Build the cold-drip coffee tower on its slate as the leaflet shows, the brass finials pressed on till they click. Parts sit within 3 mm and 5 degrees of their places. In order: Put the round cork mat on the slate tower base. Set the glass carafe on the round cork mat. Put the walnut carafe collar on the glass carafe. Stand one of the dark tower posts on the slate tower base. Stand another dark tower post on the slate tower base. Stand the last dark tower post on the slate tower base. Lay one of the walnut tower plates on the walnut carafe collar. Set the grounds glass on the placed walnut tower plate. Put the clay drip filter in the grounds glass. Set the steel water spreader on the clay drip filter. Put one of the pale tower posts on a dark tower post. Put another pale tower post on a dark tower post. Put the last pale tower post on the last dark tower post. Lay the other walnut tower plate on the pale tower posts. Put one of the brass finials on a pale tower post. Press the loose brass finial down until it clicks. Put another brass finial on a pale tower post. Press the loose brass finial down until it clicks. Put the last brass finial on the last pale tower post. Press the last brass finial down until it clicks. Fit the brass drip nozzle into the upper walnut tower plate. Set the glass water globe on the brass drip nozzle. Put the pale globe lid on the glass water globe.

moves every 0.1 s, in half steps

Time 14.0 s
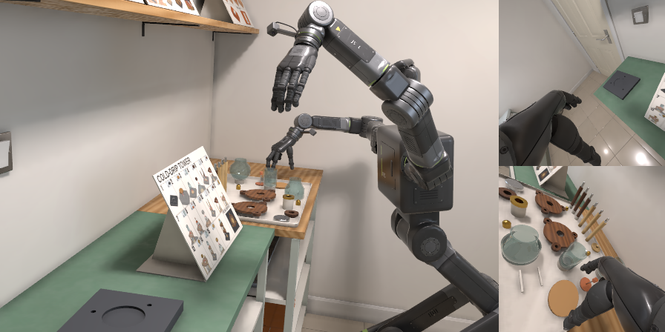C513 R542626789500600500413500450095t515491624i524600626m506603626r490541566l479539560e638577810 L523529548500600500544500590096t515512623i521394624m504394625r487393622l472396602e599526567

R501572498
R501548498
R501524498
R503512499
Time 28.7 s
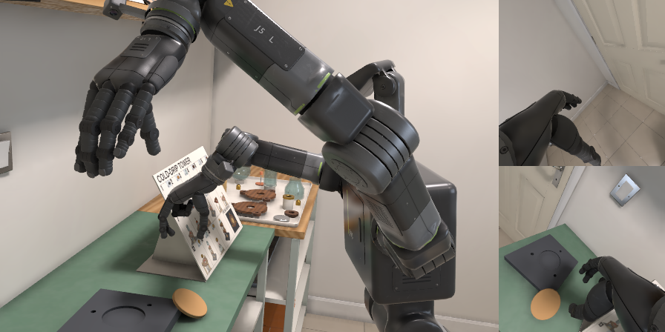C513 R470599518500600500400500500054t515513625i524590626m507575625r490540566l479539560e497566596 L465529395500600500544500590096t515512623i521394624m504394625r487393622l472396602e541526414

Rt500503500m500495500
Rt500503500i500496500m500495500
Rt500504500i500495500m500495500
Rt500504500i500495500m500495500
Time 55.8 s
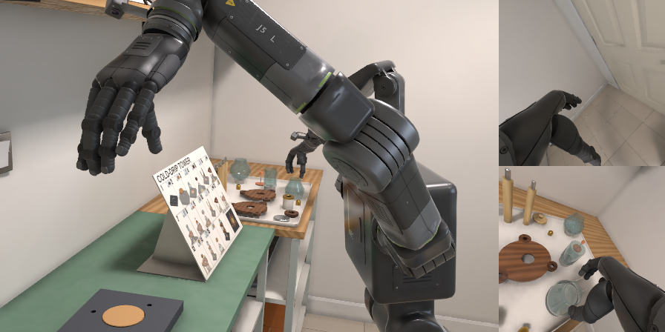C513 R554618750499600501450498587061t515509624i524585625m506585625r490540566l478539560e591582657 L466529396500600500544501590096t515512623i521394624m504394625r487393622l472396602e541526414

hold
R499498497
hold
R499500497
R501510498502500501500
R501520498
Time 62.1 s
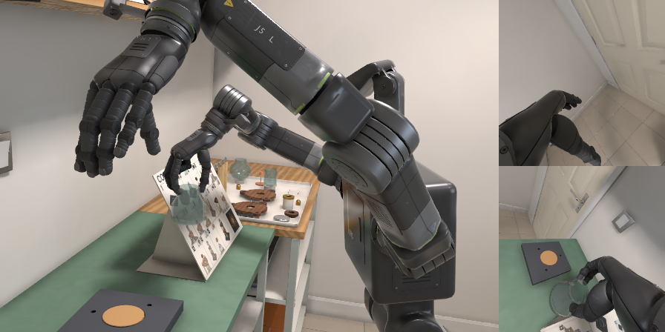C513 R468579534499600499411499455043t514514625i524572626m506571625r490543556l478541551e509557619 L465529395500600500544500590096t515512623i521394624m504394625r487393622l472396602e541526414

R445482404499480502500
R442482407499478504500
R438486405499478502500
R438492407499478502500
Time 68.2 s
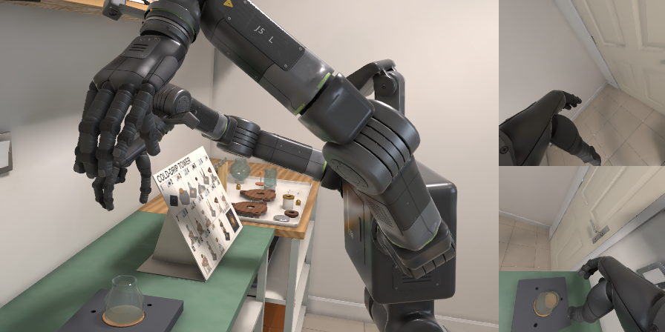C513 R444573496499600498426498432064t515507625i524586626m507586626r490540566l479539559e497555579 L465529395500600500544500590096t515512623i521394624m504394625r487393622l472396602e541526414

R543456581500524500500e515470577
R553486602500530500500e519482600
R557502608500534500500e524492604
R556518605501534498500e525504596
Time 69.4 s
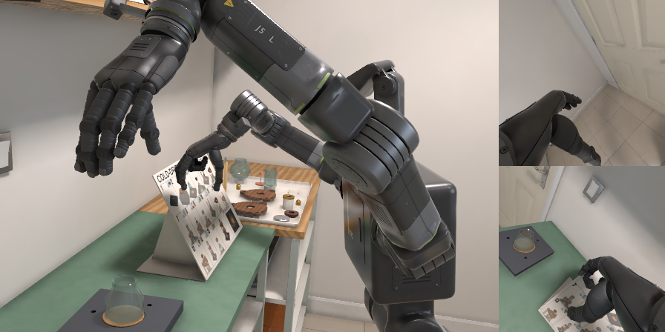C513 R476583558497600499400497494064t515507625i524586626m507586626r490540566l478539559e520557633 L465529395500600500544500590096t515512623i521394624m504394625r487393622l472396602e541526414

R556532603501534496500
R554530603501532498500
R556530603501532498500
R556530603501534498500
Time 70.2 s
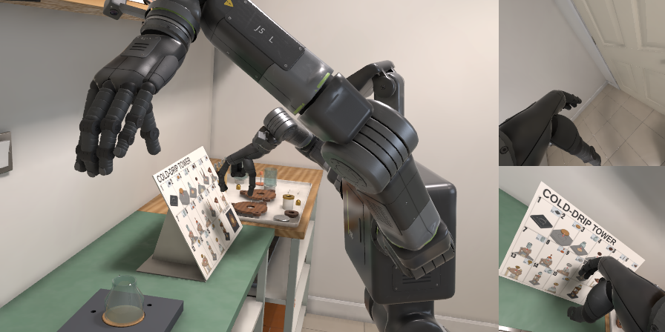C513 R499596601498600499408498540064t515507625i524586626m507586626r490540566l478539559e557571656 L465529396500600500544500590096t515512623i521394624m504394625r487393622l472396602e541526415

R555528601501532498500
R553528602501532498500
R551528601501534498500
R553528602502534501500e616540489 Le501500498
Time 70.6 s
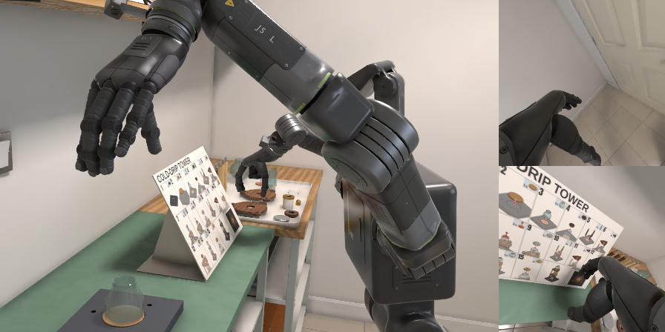C513 R509602622499600500420499561064t515507625i524586626m507586626r490540566l478539559e582579658 L466529396500600500544500590096t515512623i521394624m504394625r487393622l472396602e541526415

R554530598502532501500e611542481
R554530598502532501500
R556530599503534499500
R553528600502534501500e585522464
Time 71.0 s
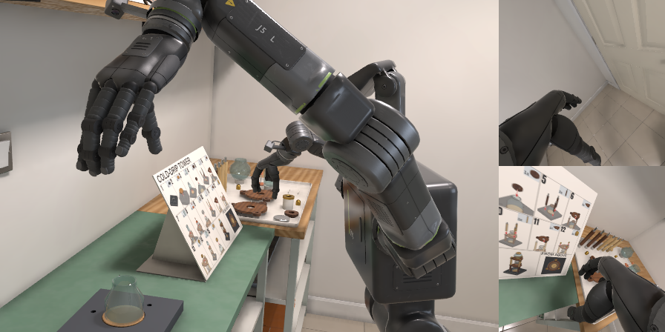C513 R521609642499600501437499577064t515507625i524586626m507586626r490540566l478539559e604586653 L466529396500600500544500590096t515512623i521394624m504394625r487393622l472396602e541526414

R553528600500532500500e577524463
R553530602500532500500e568518464
R551530599503532499500e553510469
R551530599503534499500e542506474
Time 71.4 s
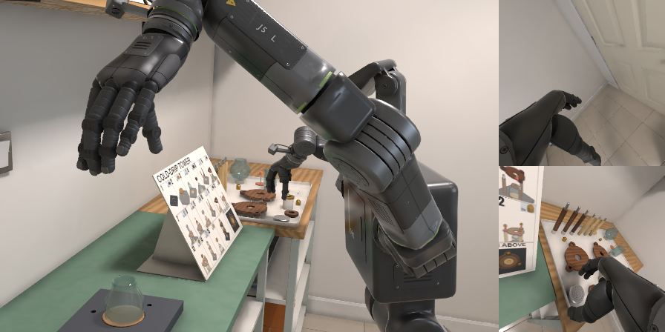C513 R532615663499600501456499590064t515507625i524586626m507586626r490540566l478539559e618590646 L466529396500600500544500590096t515512623i521394624m504394625r487393622l472396602e541526414

R551530599500534500500e537508476
R551534601500532500500e527508480
R552542598503532499500e517508485
R546548587503528499500
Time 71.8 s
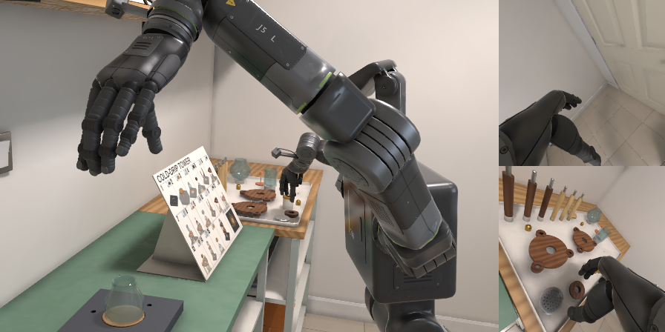C513 R543623684500600501478499597064t515507625i524586626m507586626r490540566l478539559e624592641 L466529396500600500544500590096t515512623i521394624m504394625r487393622l472396602e541526414

R536556572502524501500
R522552547502516501500
R511542521
R502528505
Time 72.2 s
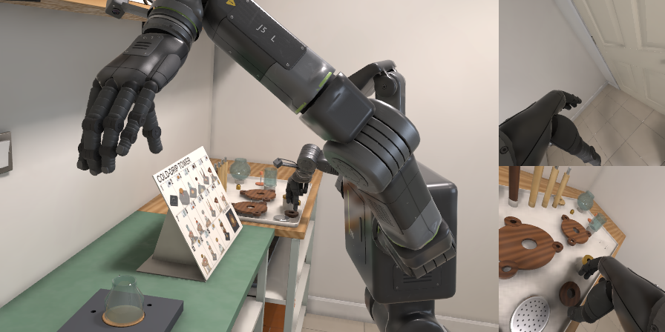C513 R547633693500600501487499599064t515507625i524586626m507586626r490540566l478539559e625593640 L466529396500600500544501590096t515512623i521394624m504394625r487393622l472396602e541526414

R498514499
hold
R496500499
Rm500500499
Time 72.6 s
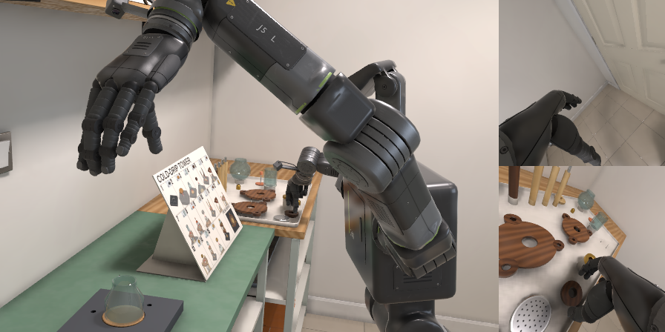C513 R547635693500600502487498599064t515507625i524586626m507586626r490540566l478539559e625593640 L466529396500600500544501590096t515512623i521394624m504394625r487393622l472396602e541526414

hold
R498498499500502500500m500501499
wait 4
Rm499502501
hold
hold
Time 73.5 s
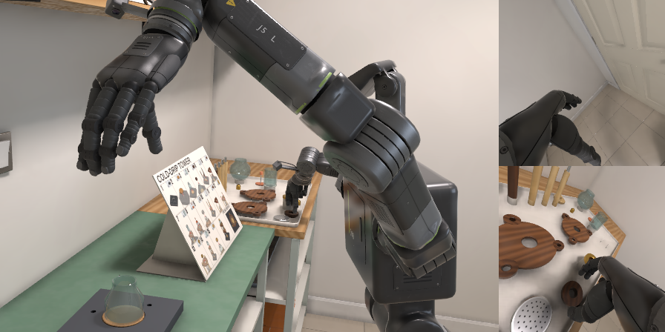C513 R547635693499600502488498599064t515507625i524586626m506587626r490540566l478539559e625593640 L466529396500600500544500590096t515512623i521394624m504394625r487393622l472396602e541526414

Rm500501500
hold
R497500497
Rm501500500
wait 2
R499506497500498500500
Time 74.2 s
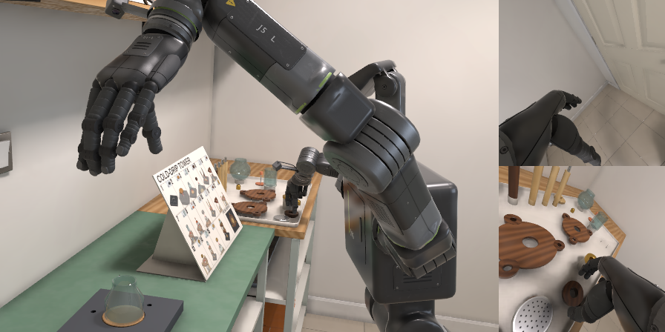C513 R547635692500600502488498599064t515507625i524586626m506587626r490540566l478539559e625593640 L466529396500600500544500590096t515512623i521394624m504394625r487393622l472396602e541526414

R497516497e501508498
R499522497e499510497
R498522499t500501500i500498500m500497500e498508499
R500518500t500504500i500496500m500495500e498504499
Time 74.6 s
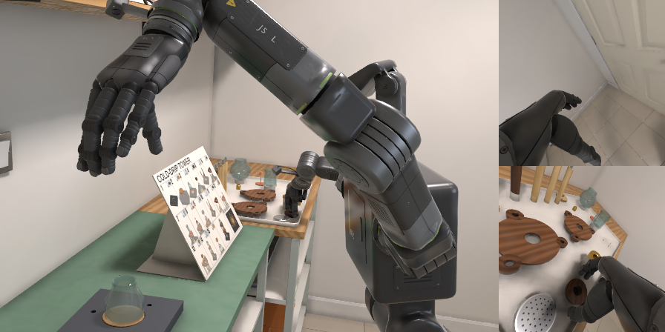C513 R547639692500600502487498599063t515507625i524586626m506585626r490540566l478539559e625594640 L466529396500600500544500590096t515512623i521394624m504394625r487393622l472396602e541526414

R497510501i500496500m500495500e497502501
Ri500496500m500495500e497500501
Rt500503500i500495500m500494500
Rt500503500i500495500m500494500
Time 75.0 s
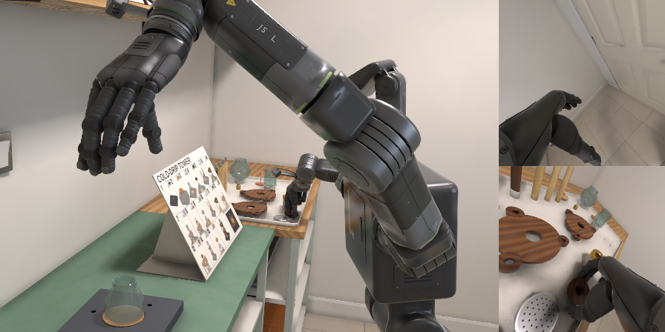C513 R547640692499600502487498599053t515511625i524580626m506577626r490540566l478539559e625595640 L466529396500600500544501590096t515512623i521394624m504394625r487393622l472396602e541526414

Rt500504500i500495500m500494500
Rt500504500i500494500m500494500
Rt500499500i500494500m500500499
Ri500494500
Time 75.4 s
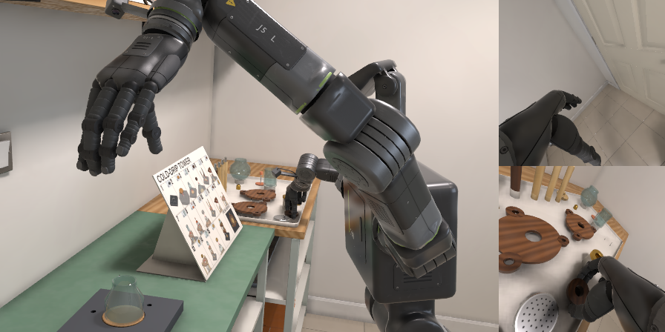C513 R547640692499600502487498599047t515511625i524574626m506573626r490540566l478539559e625595640 L466529396500600500544500590096t515512623i521394624m504394625r487393622l472396602e541526414

Rt500505499i500499499m500497499
Rt500512499i499497499m500493499r500500498l501500498
R498492499t501518498i499495499m500491499r500500497
R498480499i499493499m500492498l501500497
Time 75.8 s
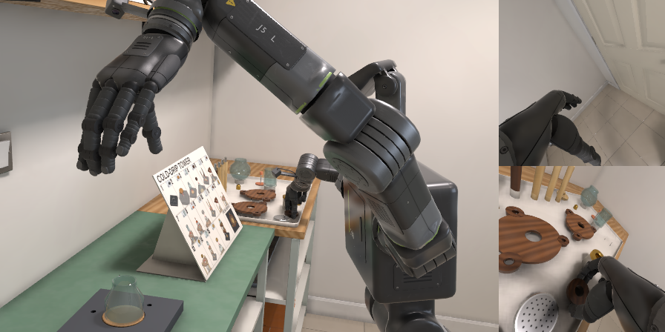C513 R547640692500600502487498599045t515513624i524573625m506572626r490540564l479539558e625594640 L466529396500600500544501590096t515512623i521394624m504394625r487393622l472396602e541526414

R495460492501498498500t501516498i499492499m500491498r500500497
R488440476501494498500m500491497r500500497l501500497e499492504
R475430454500490500500e491494507
R463432430500486500500r500500497l500501498
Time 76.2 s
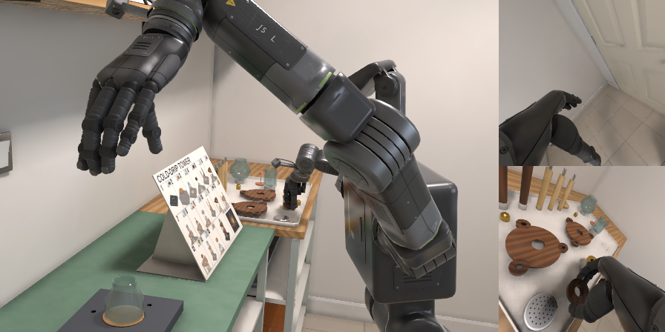C513 R544630688500600502483498599044t516513624i524573626m506572625r490540561l479539555e624593641 L466529396500600500544501590096t515512623i521394624m504394625r487393622l472396602e541526414

R455444412500482500500l500500498
R450454403498480499500
R449462401498480499500r500501498l500501498e462492526
R447464400498480499500e453494531
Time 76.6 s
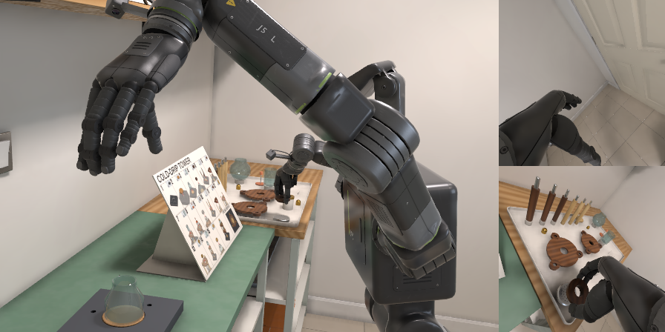C513 R535620669500600502470498595044t516513624i524573626m506572625r490540558l479540553e619590645 L466529396500600500544501590096t515512623i521394624m504394625r487393622l472396602e541526414

R446464397500478500500e444490534
R445466399500478500500r500501499l500501499
R447466400498478499500e423468537
R447466400498480499500e411458536
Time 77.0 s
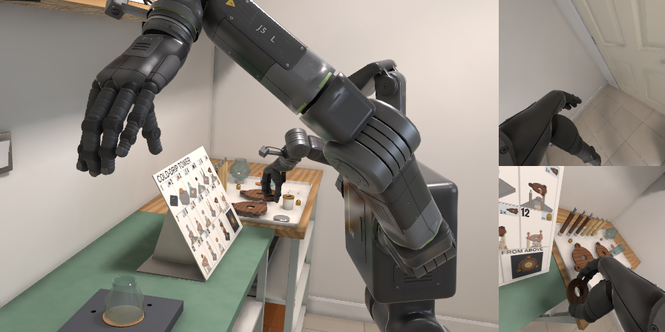C513 R523613648499600502456498590044t516513624i524573626m506572625r490541557l478541551e606586652 L466529396500600500544500590096t515512623i521394624m504394625r487393622l472396602e541526414

R447466398498480499500r499501499e396464535
R444466401498480499500e380470528
R443462403498478499500e370470520
R447466400498478499500
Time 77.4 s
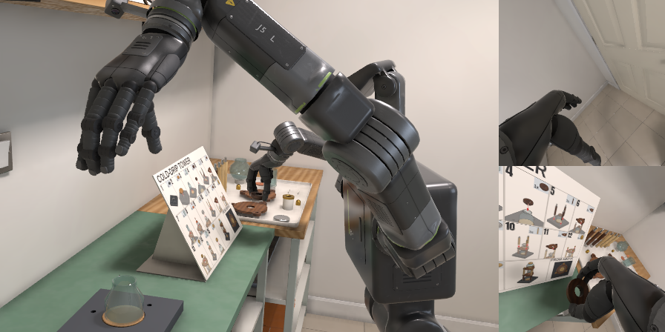C513 R512606628499600501444498583044t516513624i524573626m506572625r490542556l478541551e583579658 L466529396500600500544501590096t515512623i521394624m504394625r487393622l472396602e541526414

R449468399500478500500
R451468399500480500500
R450468401500480500500e375448473 Le500500500
R450466403500480500500e385444464
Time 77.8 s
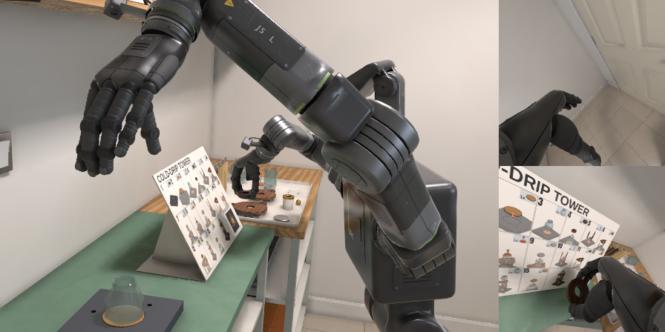C513 R502600607499600502432499573044t516513624i524573626m506572625r490542556l478541551e555571655 L465529396500600500544500590096t515512623i521394624m504394625r487393622l472396602e541526414

R450466401500480500500e397434456
R449468399498478499500e410426445
R449470399499478502500e427414439
R449474399499478502500e438414433
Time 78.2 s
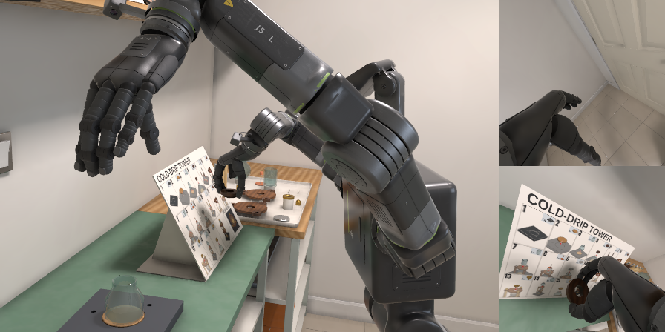C513 R491594586499600502422498562044t516513624i524573626m506572625r490542556l478541551e536555644 L465529396500600500544500590096t515512623i521394624m504394625r487393622l472396602e541526414

R449480399499478502500e438430427
R447482398497478501500e438450427
R447488398498478499500
R447492398500478500500
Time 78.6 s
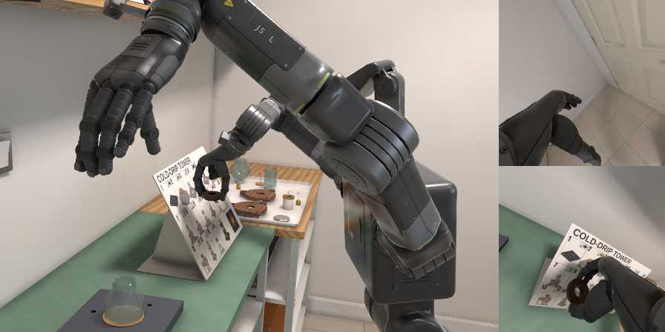C513 R480590565499600501413499549044t516513624i524573626m506572625r490542556l478541551e523543629 L465529395500600500544500590096t515512623i521394624m504394625r487393622l472396602e541526414

R447498398499478502500
R447502398497478501500
R446506397497478501500e450500418
R447510400499478502500e458500421
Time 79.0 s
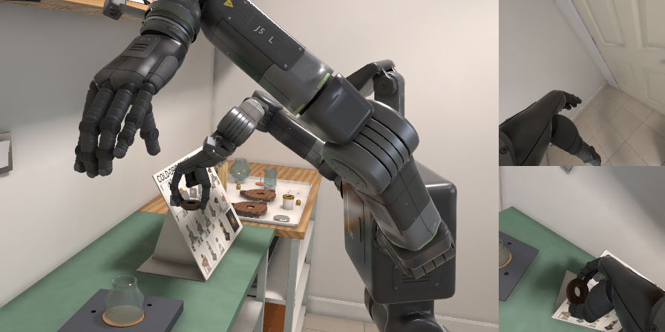C513 R468591544500600501407499536044t516513624i524573626m506572625r490542556l478541551e511542612 L465529395500600500544500590096t515512623i521394624m504394625r487393622l472396602e541526414

R447514400499478502500e459508418
R447518400497478501500e458524419
R448522402497478501500e461532418
R448524402499478502500
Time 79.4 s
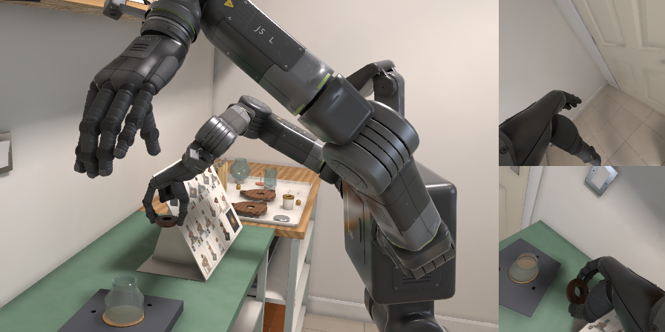C513 R457595523500600501402499521044t516513624i524573626m506572625r490542556l478541551e503545594 L465529395500600500544500590096t515512623i521394624m504394625r487393622l472396602e541526414

R446524402499478504500
R448530402497478503500
R453538411497480501500
R458548426499484502500
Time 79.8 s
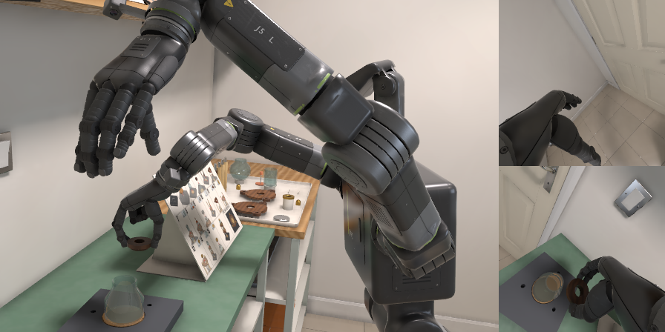C513 R447601502499600501400499506044t516513624i524573626m506572625r490542556l478541551e498552576 L465529395500600500544500590096t515512623i521394624m504394625r487393622l472396602e541526414

R469552447499488502500e492536448
R483548472497492501500
R493536491497496501500
R499520502
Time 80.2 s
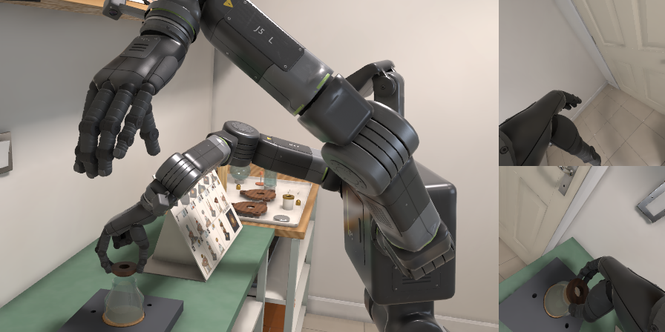C513 R442611494499600500400499500044t516513624i524573626m506572625r490542556l478541551e496558569 L465529395500600500544500590096t515512623i521394624m504394625r487393622l472396602e541526414

R500508504
hold
R501500503
hold
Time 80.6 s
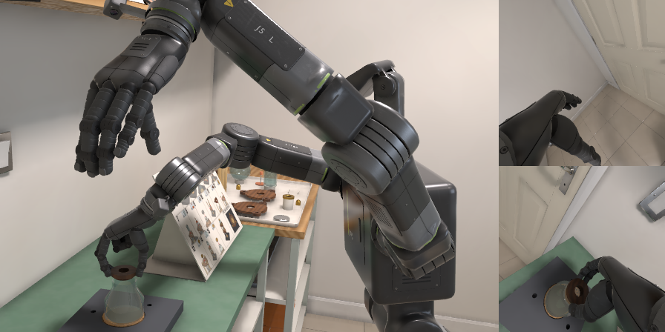C513 R442612494499600500400499500044t516513624i524573626m506572625r490542556l478541551e496559569 L465529395500600500544500590096t515512623i521394624m504394625r487393622l472396602e541526414

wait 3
R503496503t500516498m499490497r500501500
R504496506
hold
hold
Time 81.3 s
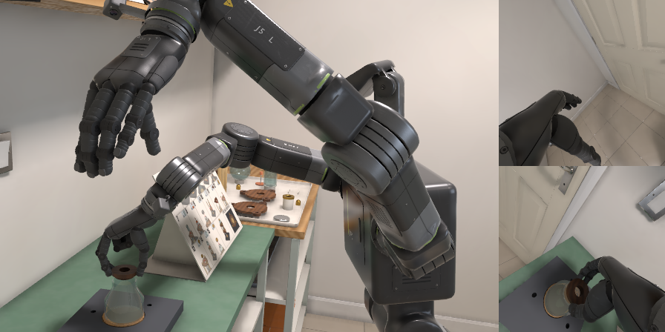C513 R442612494499600500400499500044t516513625i524573626m505571625r490543556l478541551e496559570 L465529395500600500544500590096t515512623i521394624m504394625r487393622l472396602e541526414

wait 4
R504500501
R502502501
R501506503
R501506503
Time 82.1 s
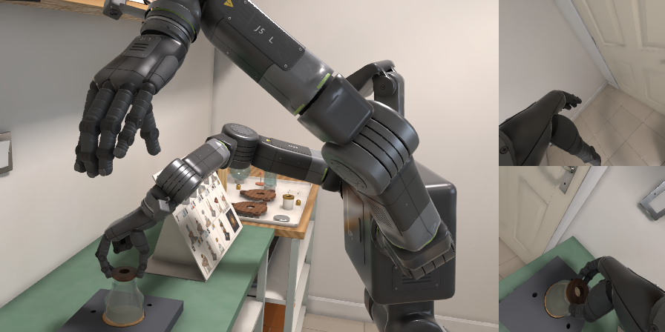C513 R442613494499600500400499500044t516513625i524573626m505571625r490543556l478541551e496559570 L465529395500600500544500590096t515512623i521394624m504394625r487393622l472396602e541526414

R501506503
R501504503
R501504503
R502504501
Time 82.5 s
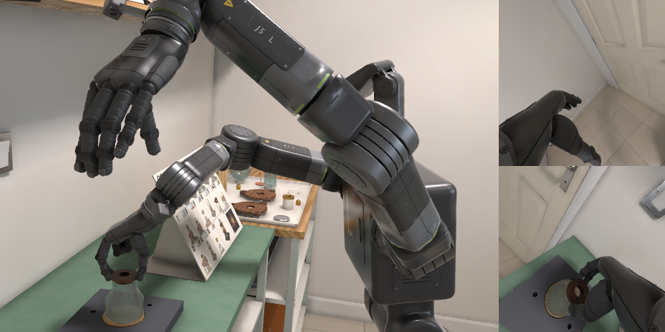C513 R442615494499600500400499500044t516513625i524573626m505571625r490543556l478541551e496560570 L465529395500600500544500590096t515512623i521394624m504394625r487393622l472396602e541526414

R502504501t499516498m501491497
R504504501
R503502503
hold
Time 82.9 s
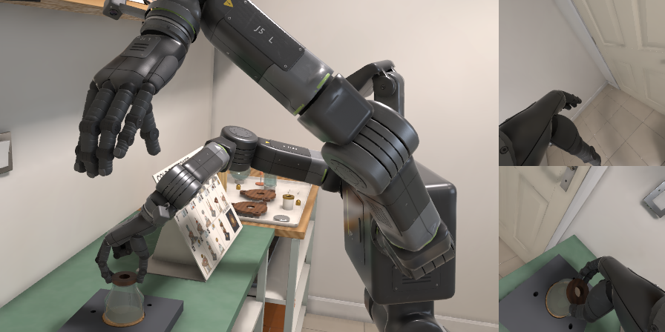C513 R442616494498600500400498500044t514513624i524572626m507572625r490543556l478541551e496561570 L465529395500600500544500590096t515512623i521394624m504394625r487393622l472396602e541526414

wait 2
Rt500508499i500497499m500495498
R501496503t501500500i500499500m500499500
Rt500499500i500501500m500501500
Rt500499500i500502500m500502500
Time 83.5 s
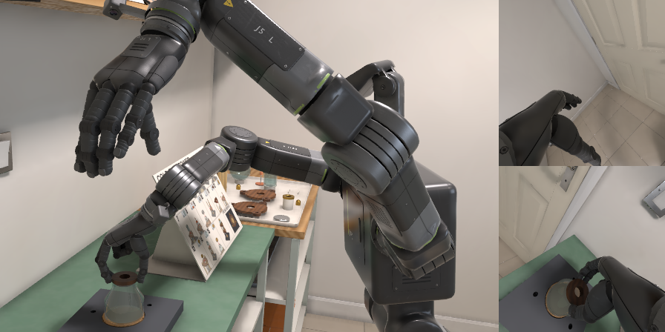C513 R442616494499600500400499500047t515510624i524573626m507572625r490543556l478541551e496561570 L465529395500600500544500590096t515512623i521394624m504394625r487393622l472396602e541526414

Rt500499500i500503500m500503500
Rt500498500i500503500m500503500
Rt500495500i500509500m500509500r500499502l500500502
Rt500498500r500498506l500499503
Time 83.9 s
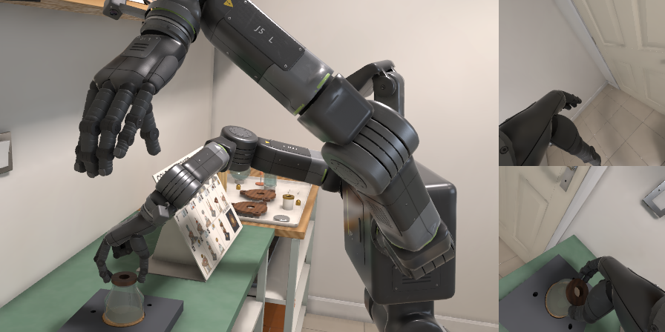C513 R442616494499600500400499500055t515508624i524578626m507577626r490542557l478541551e496561570 L465529395500600500544500590096t515512623i521394624m504394625r487393622l472396602e541526414

Rt500501500l501498506
R504490501t500503500
R504476501t500502500i499500500m500499500r500500505l501499505
R502452501t500506500i500494500m500493500
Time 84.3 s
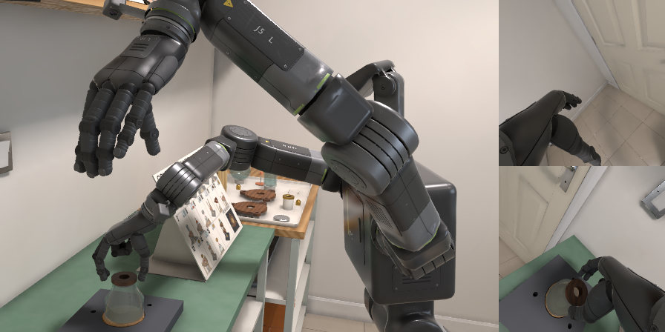C513 R442614494499600500400499500059t515509624i524583626m507583625r490540563l479539558e496560570 L465529395500600500544500590096t515512623i521394624m504394625r487393622l472396602e541526414

R501424503t500511500i500488500m500488500e510462495
R501402503t500512500i500488500m500489500e513450488
R501386503t500510500i500495500m500494500e520446488
R502380501t500503500i500497500
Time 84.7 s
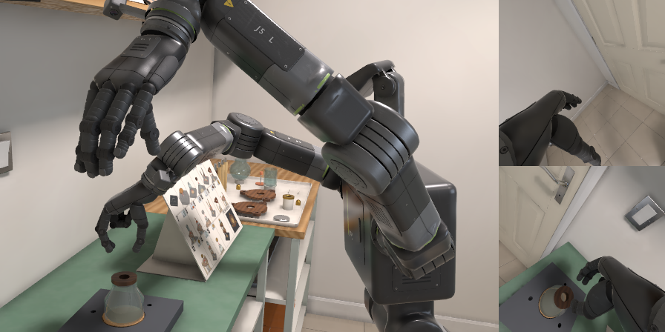C513 R442596494499600500400499500035t515521625i524571626m507570625r490541566l479539560e499551569 L466529395500600500544500590096t515512623i521394624m504394625r487393622l472396602e541526414

R502376501t500503500m500499500
R504386512t500503499i500496499m500497499
R506396528t500502500i500499500m500499500
R510412557e516462536
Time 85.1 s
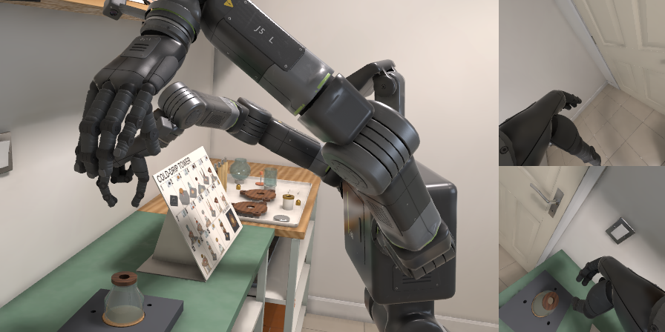C513 R443573496499600500400499500029t515525624i524568625m507568625r490541566l479539560e503542567 L465529395500600500544500590096t515512623i521394624m504394625r487393622l472396602e541526414

R513434587m500501500e513468572
R515456609500498500500e511480599
R518472619e512490608
R520484619500498500500e515500609
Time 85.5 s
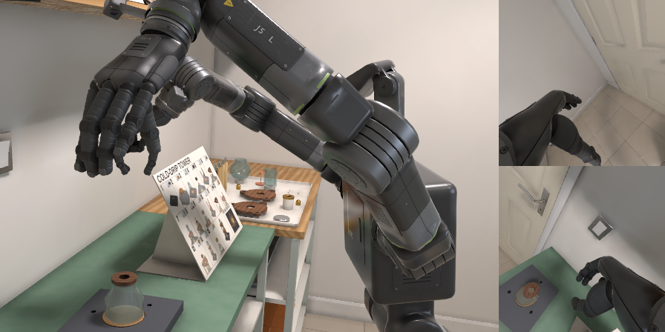C513 R445563516498600500400498499030t515524625i524569626m507569625r490541566l479539560e505537586 L465529396500600500544500590096t515512623i521394624m504394625r487393622l472396602e541526414

R519492617500498500500e521508607
R518498619500496500500e524514604
R518498619
R517498621
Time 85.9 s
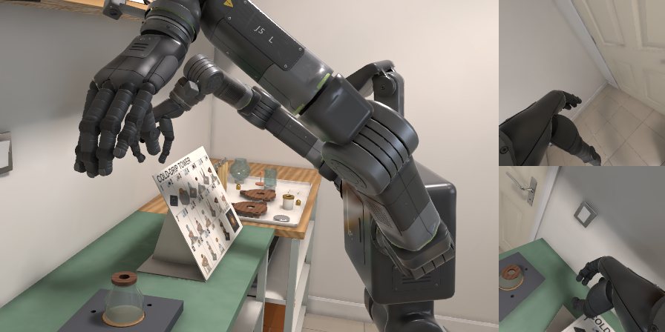C513 R449562540497600500400497497030t515524625i524569626m507569625r490541566l479539560e511539608 L465529395500600500544500590096t515512623i521394624m504394625r487393622l472396602e541526414

R517500621501498498500
R518500619e545524584
R518500619500498500500e550526582
R519498617500498500500e554528577
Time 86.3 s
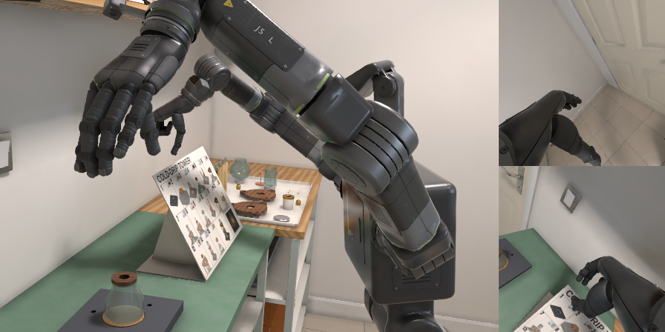C513 R452562565497600500400497496030t515524625i524569626m507569625r490541566l479539560e520545627 L465529395500600500544500590096t515512623i521394624m504394625r487393622l472396602e541526414

R518498619500498500500
R518498619500498500500
R518500619500498500500
R518500619502498501500
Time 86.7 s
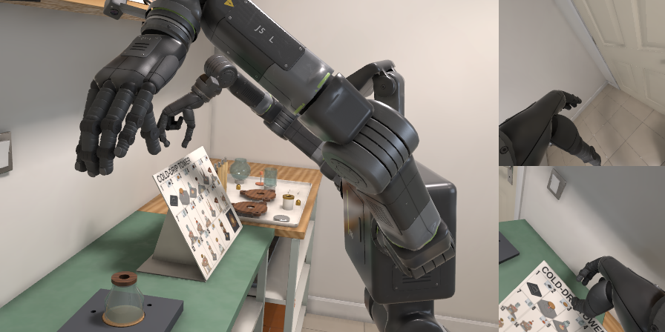C513 R455562589497600499400497494030t515524625i524569626m507569625r490541566l479539560e531552640 L465529396500600500544500590096t515512623i521394624m504394625r487393622l472396602e541526414

R518500619502498501500e554530544
R517498616500498500500e552524537
R518498619500498500500e550522532
R519498617500498500500
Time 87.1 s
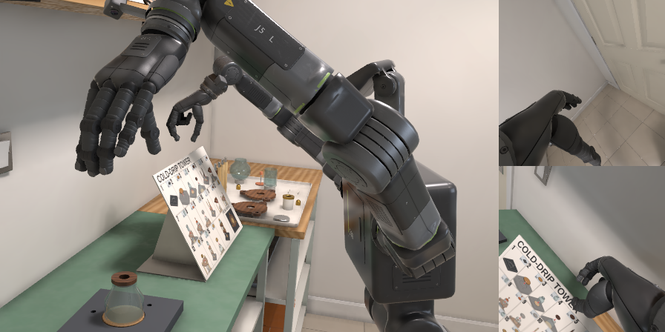C513 R459563613497600500400497492030t515524625i524569626m507569625r490541566l479539560e542558648 L466529396500600500544500590096t515512623i521394624m504394625r487393622l472396602e541526414

R518498619500498500500
R518498619500498500500
R519500617502498501500
R518500614502498501500
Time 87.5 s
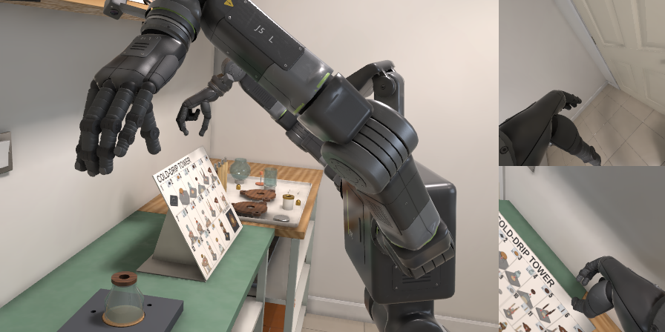C513 R462563638497600499400497491030t515524625i524569626m507569625r490541566l479539560e549562652 L465529396500600500544500590096t515512623i521394624m504394625r487393622l472396602e541526414

R517498616
R517500616500498500500e512494502
R520502615502498501500e504490501
R520506615502498501500
